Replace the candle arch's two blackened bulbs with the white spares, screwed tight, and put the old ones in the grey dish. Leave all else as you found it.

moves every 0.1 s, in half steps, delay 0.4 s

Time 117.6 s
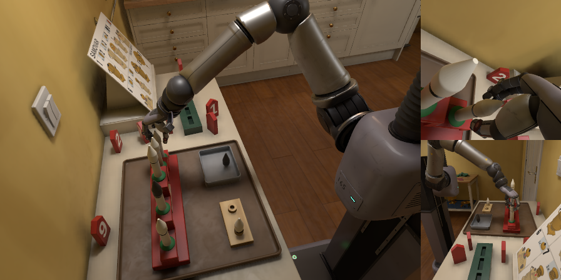C543 R454633396501600500403501525030t513518605i520561605m505560605r492533555e539551404

R500498510498358502500
R500498506498354502500
R500496500496356502500
R500496494496364502500
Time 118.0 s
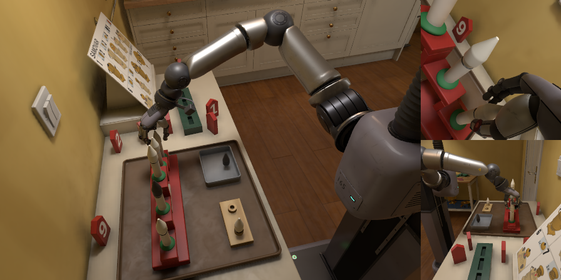C543 R453633396502600501411502454030t513518605i520561605m505560605r492533555e540571432

R500496490494386502500
R502498492496410502500
R502498494496440502500
hold
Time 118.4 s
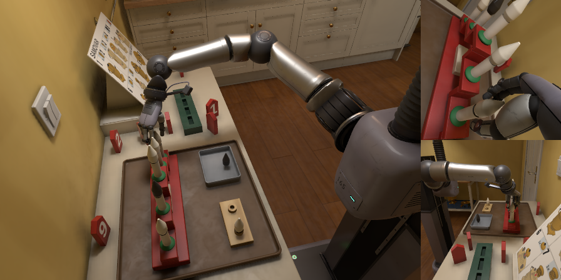C543 R453633397502600502466503406030t513518605i520561605m505560605r492533555e532584434

R502498498500484500500
hold
R502498498
hold
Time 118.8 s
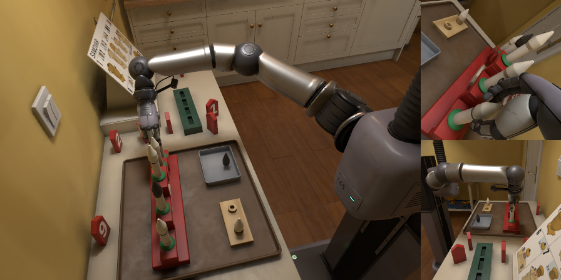C543 R453633396500600500512500401030t513518605i520561605m505560605r492533555e521587423

Rt500502500
Rt500506500i500492500m500491500
R502498498500502500500i500490500m500490500
Rt500505500i500493500m500495500
R502498500500504502500t500500499i500495500m500499500
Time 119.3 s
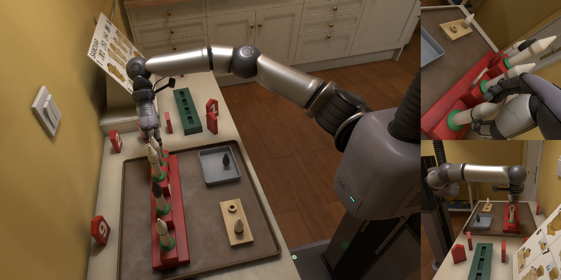C543 R453633396500600500516500401030t513518605i520561605m505560605r492533555e519588421

Rt500508498i500499500m500497499
Rt501518495i499494498m500492497r500500498
R500498500500506500500t502521494i499493497m500490496
R502500498500512500500t502519494i498492497r500500497
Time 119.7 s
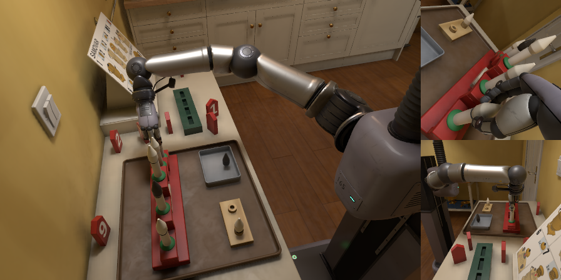C543 R453633396500600500516500401019t513522605i520553605m505554605r492533555e519588421

R502500498500520500500t502519493i498491496m500488495
R502502498500522500500i498491497r500500498
R502502498500524500500r500500498
R502502498500524500500
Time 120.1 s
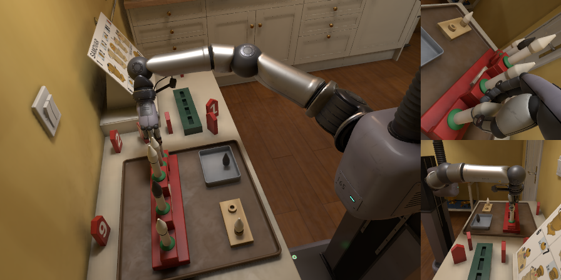C543 R453633397500600500513500401016t513525604i520552605m505553605r492533554e520588422

R502502498500524500500t502522492i499490497m499487495r500500498
R502502500500526500500t502524491i498488496m499486494r500500498
R502502500500544500500t503527489i498487495m499485493
R502502502502574500500r500501498e554494552
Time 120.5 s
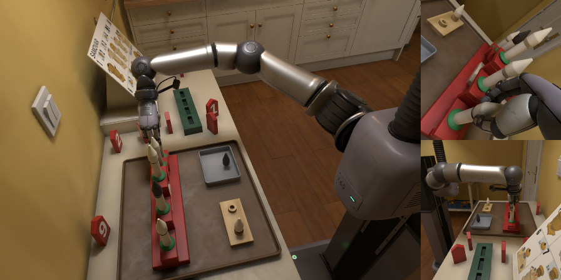C543 R453633396500600500502500400015t513525604i520552605m506553605r492534551e522587425

R502502502502604500500
R502502502500626500500
R504502500498636502500
R504504500498636502500r500501499
